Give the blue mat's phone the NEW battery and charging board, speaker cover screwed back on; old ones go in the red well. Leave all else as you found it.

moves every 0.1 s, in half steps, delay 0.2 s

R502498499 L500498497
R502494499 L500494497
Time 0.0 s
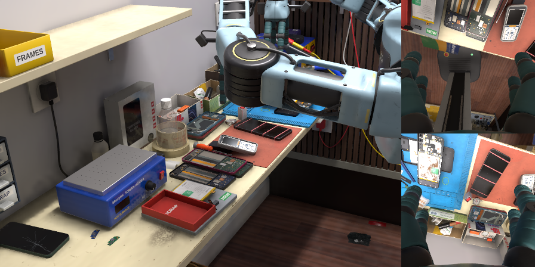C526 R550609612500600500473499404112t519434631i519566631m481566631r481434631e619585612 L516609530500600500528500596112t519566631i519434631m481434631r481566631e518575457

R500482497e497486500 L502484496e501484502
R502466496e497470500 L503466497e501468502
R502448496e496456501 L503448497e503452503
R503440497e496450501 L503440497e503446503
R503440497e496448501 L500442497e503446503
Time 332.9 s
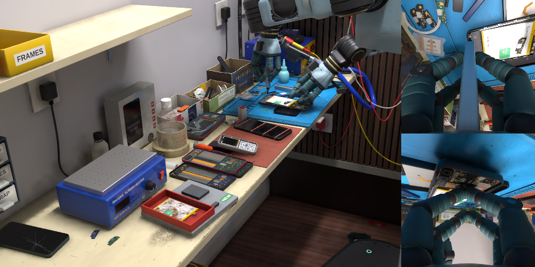C526 R569657634429570505493500400000t517492628i519501626m481505629r481495629e678608659 L545645655487599492560502420007t519513631i519490631m481496630r481506630e537578585

L499508505500558500500e491506489
L500514500
L498516501
L498512501
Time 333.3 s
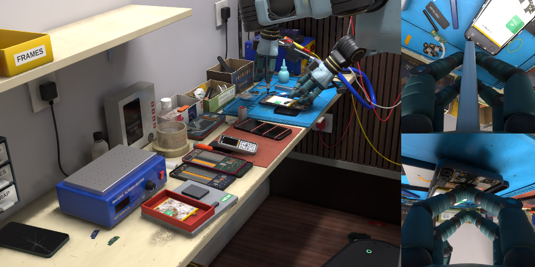C526 R569657634429570505493500400000t517492628i519501626m481505629r481495629e678608659 L544646657484599502499502400007t519513631i519490631m481496630r481506630e534577583

hold
hold
L500500500
L500492500
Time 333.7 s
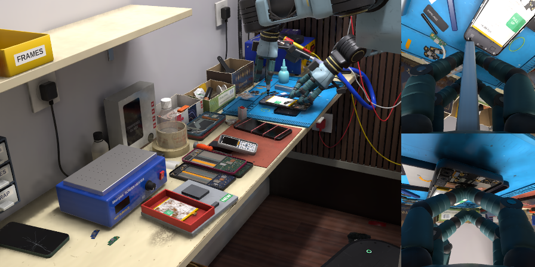C526 R569657634429570505493500400000t517492628i519501626m481505629r481495629e678608659 L544647657485599503496502400007t519513631i519490631m481496630r481506630e534578583

L498492501
L497494502501498502500
L498500501501500502500
L498504501
L500510500
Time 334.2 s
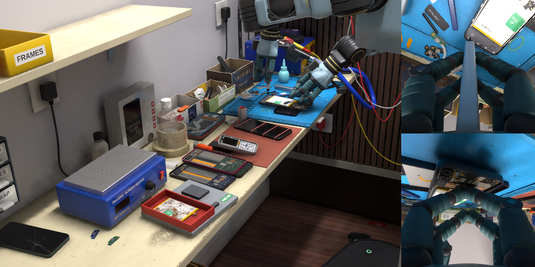C526 R569657634429570505493500400000t517492628i519501626m481505629r481495629e678608659 L544646658484599502497502400007t519513631i519490631m481496630r481506630e534577583

L498514501
hold
hold
hold
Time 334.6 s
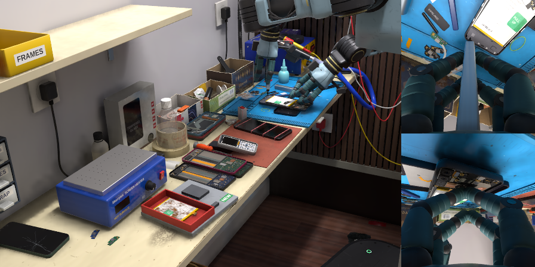C526 R569657634429570505493500400000t517492628i519501626m481505629r481495629e678608659 L544647658484599503496502400007t519513631i519490631m481496630r481506630e534578583

L498510497498476501500
L499510494498448501500
L499510487500410500500
L502510485500382500500
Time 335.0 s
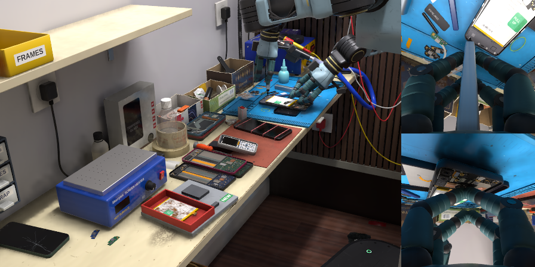C526 R569657634429570505493500400000t517492628i519501626m481505629r481495629e678608659 L544647658484599502499502400007t519513631i519490631m481496630r481506630e535578584

L506510482500362500500
L510510485498354501500
L512510486498352501500
L516510488497352502500
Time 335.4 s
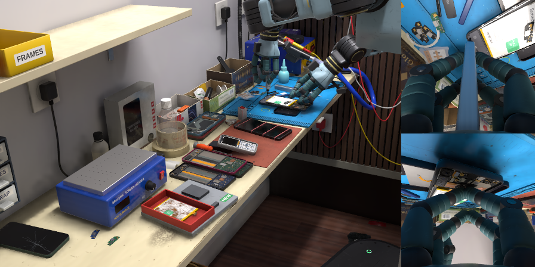C526 R569657634429570505493500400000t517492628i519501626m481505629r481495629e678608659 L545647655486599493554502416007t519513631i519490631m481496630r481506630e537579585

L518510491497352502500
L520510495498350501500
L521510499498350501500e508524493
L520510502498350501500e502528487
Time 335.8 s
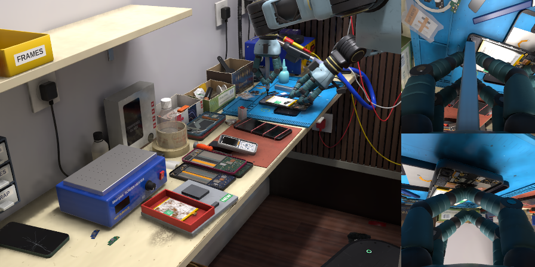C526 R569657634429570505493500400000t517492628i519501626m481505629r481495629e678608659 L547647653496599485599501484007t519513631i519490631m481496630r481506630e541581587

L519508507497350499500
L514508512497352499500
L511508514499352498500
L506508517499352498500
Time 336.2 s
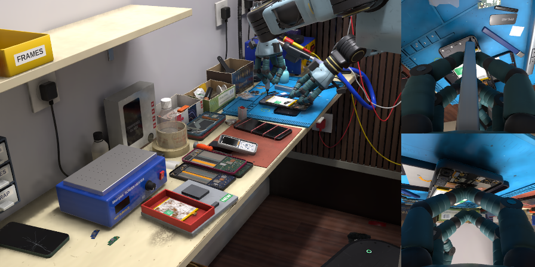C526 R569657634429570505493500400000t517492628i519501626m481505629r481495629e678608659 L552647653509599487577502564007t519513631i519490631m481496630r481506630e541584586

L503508520499350498500
L496508521499350498500
L494508520499350498500e495532473
L487508517501350497500e496534474
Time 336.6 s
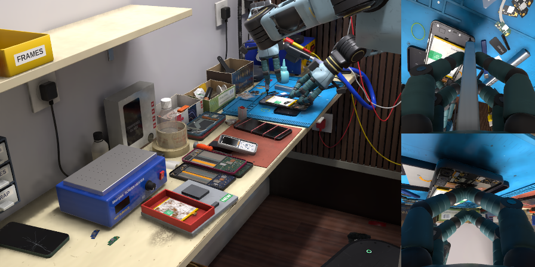C526 R569657634429570505493500400000t517492628i519501626m481505629r481495629e678608659 L554647656516599498504501600007t519513631i519490631m481496630r481506630e539587582

L483508515501350497500e501534474
L481508511501352497500
L480508510502352499500
L479510508500352500500
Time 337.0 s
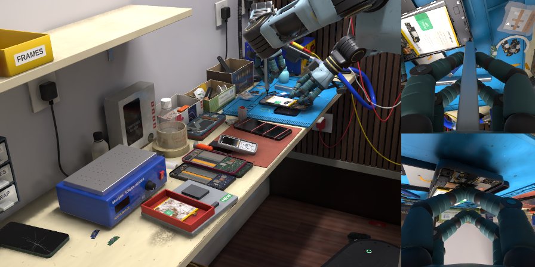C526 R569657634429570505493500400000t517492628i519500626m481504629r481496629e678608659 L553647660512599511428502569007t519513631i519490631m481497629r481505630e538592578

L479510504500350500500
L480510498502354499500
Rm500483490 L482510494502374499500
L487508494502400499500
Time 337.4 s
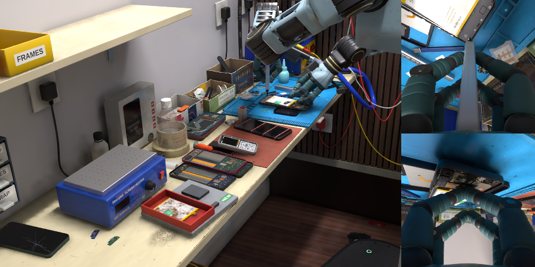C526 R569657634429570505493501400000t517492628i519499626m481504629r481496629e678608659 L549647662500599516400502492007t519513631i519490631m481497629r481505630e540595577

L492502495500438500500
L496494498500472500500
L501492502500512500500
L508490505502548499500
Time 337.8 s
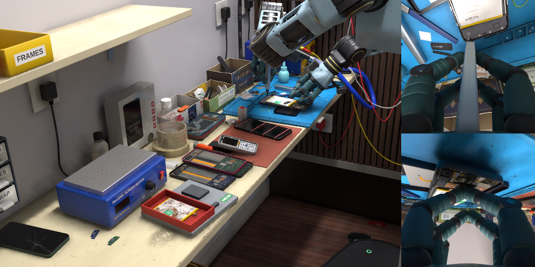C526 R569657634429570505493501400000t517492628i519500626m481505629r481495629e678608659 L546647661491599514423502436007t519513631i519490631m481496629r481506630e542597577

L510492505502590499500
L515496505500622500500e481488495
L518498503500642500500e483484499
L518500499500650500500e485482502
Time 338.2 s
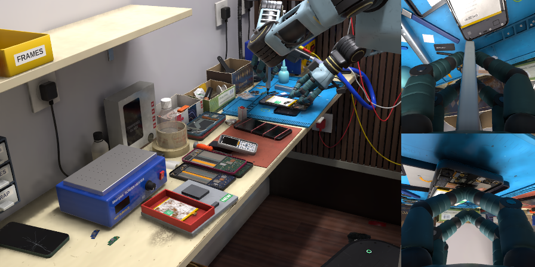C526 R569657634429570505493500400000t517492628i519500626m481504629r481495629e678608659 L548646661494599515412502452007t519513631i519490631m481497629r481505630e541597577

L517500494500652500500
L517500490500652500500
L515498486500654500500
L512498481501654497500
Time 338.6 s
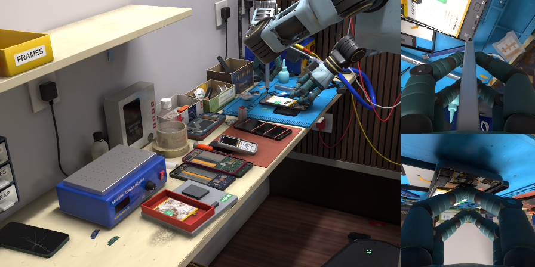C526 R569657634429570505493500400000t517492628i519501626m481505629r481495629e678608659 L551645661507599515405502532007t519513631i519490631m481496629r481506631e538594577

L508500479499654498500
L503500477500652500500
L499500479500652500500
L495500480500654500500
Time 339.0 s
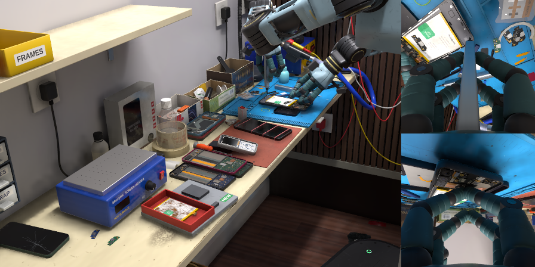C526 R569657634429570505493500400000t517492628i519501626m481505629r481495629e678608659 L554645658516599504465502593007t519513631i519490631m481496629r481506631e537589580

L489500481500654500500
L485500483500654500500e515482521
L482500485500654500500
L480500491500654500500
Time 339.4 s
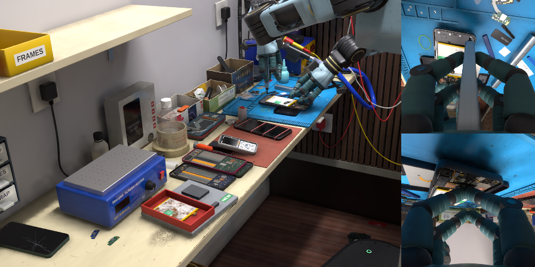C526 R569657634429570505493500400000t517492628i519501626m481505629r481495629e678608659 L553645654513599490549502587007t519513631i519490631m481496629r481506631e539584584

L478500495500652500500
L478500499498652501500
L477500505498652501500
L477500509498652501500
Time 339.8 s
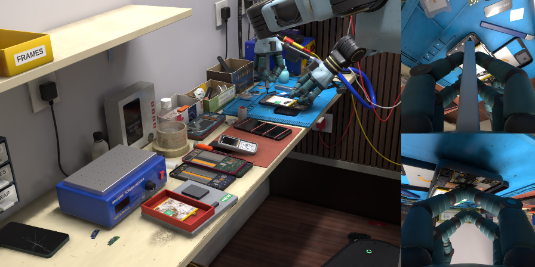C526 R569657634429570505493500400000t517492628i519501626m481505629r481495629e678608659 L549645652501599484598502517007t519513631i519490631m481496629r481506631e540581587

L481500514500652500500
L484500517499652498500
L488500519499654498500e476492484
L494502518500646500500
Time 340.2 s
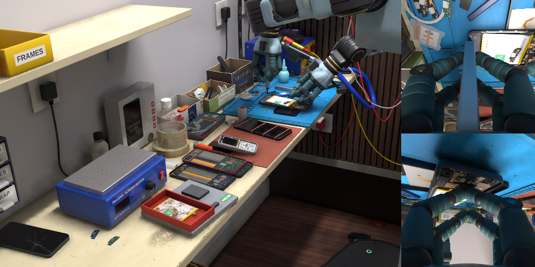C526 R569657634429570505493500400000t517492628i519501626m481505629r481495629e678608659 L545645654487599489576503436007t519513631i519490631m481496629r481506631e538578586

L497504514500604500500
L497508507500556500500
L499514503
L500518500500506500500
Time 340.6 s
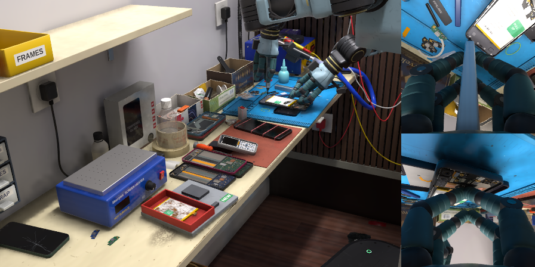C526 R569657634429570505493500400000t517492628i519501626m481505629r481495629e678608659 L544646658483599501506502400007t519513631i519490631m481496629r481506631e535577584

hold
hold
hold
L500510496500476500500
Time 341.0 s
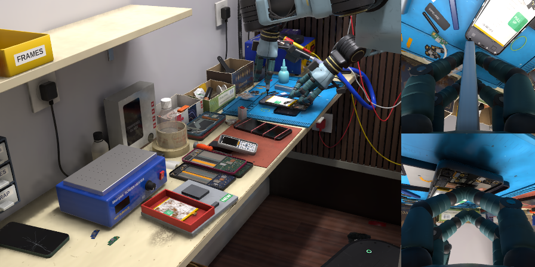C526 R569657634429570505493500400000t517492628i519500626m481504629r481496629e678608659 L544647658483599503496502400007t519513631i519490631m481497629r481506630e535577584

L500510493500448500500
L502510487500410500500
L504510484500380500500
L506510482497362499500
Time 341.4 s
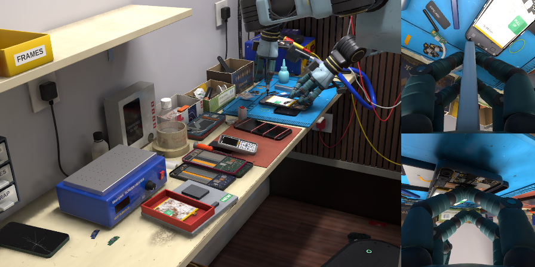C526 R569657634429570505493500400000t517492628i519501626m481505629r481495629e678608659 L544647657483599502507503400007t519513631i519490631m481496629r481506631e535578584

L508510483497354499500
L512510486498350501500
L516510488498350501500
L518510491498350501500e518522503
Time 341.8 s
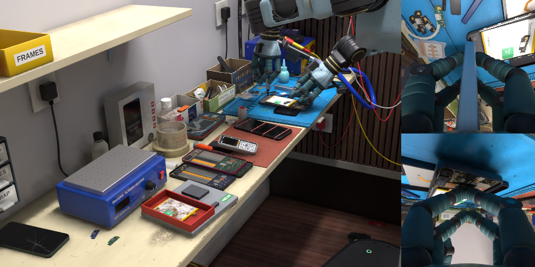C526 R569657634429570505493501400000t517492628i519501626m481505629r481495629e678608659 L545647655488599490570502429007t519513631i519490631m481496629r481506631e539579586

L518510496498350501500
L519510500497350499500
L518510506497350499500
L517510508497350499500
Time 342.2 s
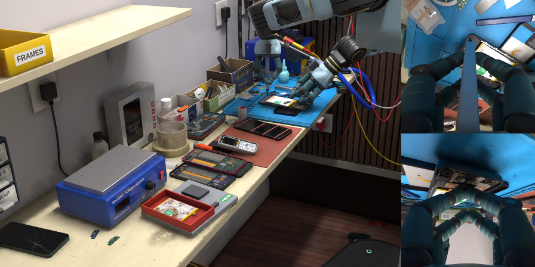C526 R569657634429570505493500400000t517492628i519501626m481505629r481495629e678608659 L549647653499599484600502505007t519513631i519490631m481496629r481506631e541582587

L513510511497350499500
L510510513497350499500
L504510514499350498500
L500510516499350498500e488534472
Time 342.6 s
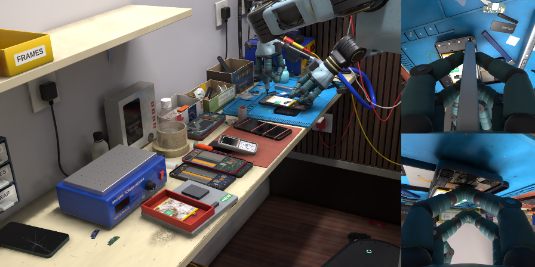C526 R569657634429570505493500400000t517492628i519500626m481504629r481496629e678608659 L552647654512599489562501578007t519513631i519490631m481497629r481505630e541584585

L497510518498350497500e492536472
L493510519498350497500
L487510517498350497500
L485510514499350498500
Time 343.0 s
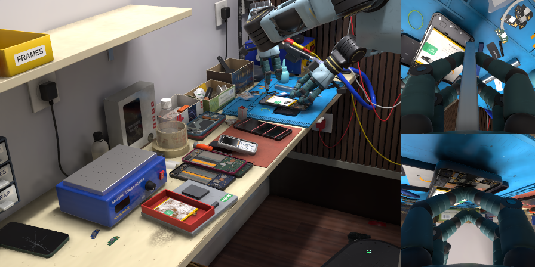C526 R569657633429570505493500400000t517492628i519501626m481505629r481495629e678608659 L554647657516599502483501599007t519513631i519490631m481497629r481507631e538589581

L482510513499350498500
L480510510499350498500
L477510505501350497500e515530491
L477510500501350497500
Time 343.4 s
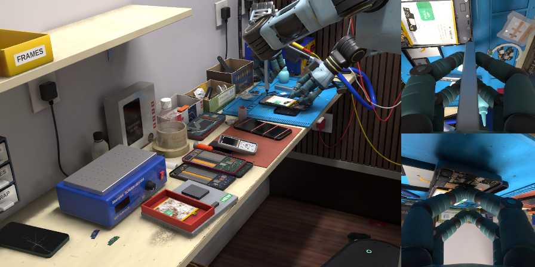C526 R569657634429570505493500400000t517492628i519501626m481505629r481495629e678608659 L552647661510599513415501553007t519513631i519490631m481497629r481507631e538593577

L478510495502354499500
L482510494500374500500
L487510494500400500500
L492502495499436498500
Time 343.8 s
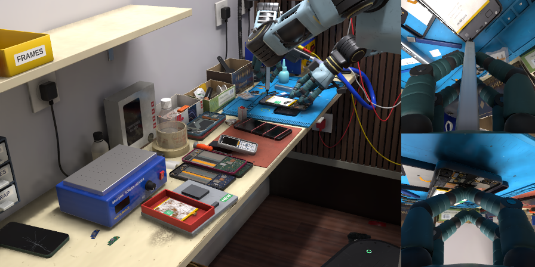C526 R569657634429570505493500400000t517492628i519501626m481505629r481495629e678608659 L548647662497599517404502472007t519513631i519490631m481497629r481507631e540597576

L498496497500470500500
L503492501500510500500
L507490503500548500500
L510492505500590500500
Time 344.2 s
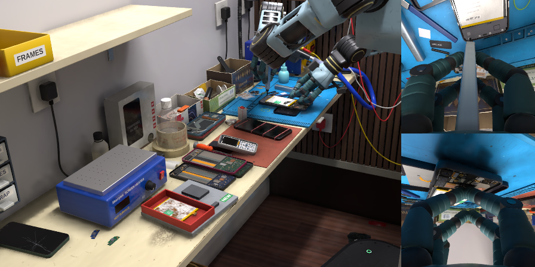C526 R569657634429570505493500400000t517492628i519501626m481505629r481495629e678608659 L546647661490599514425502434007t519513631i519490631m481497629r481507631e542598577

L514496503500622500500
L516498504499642498500
L518500499499650498500
L517500494501652497500
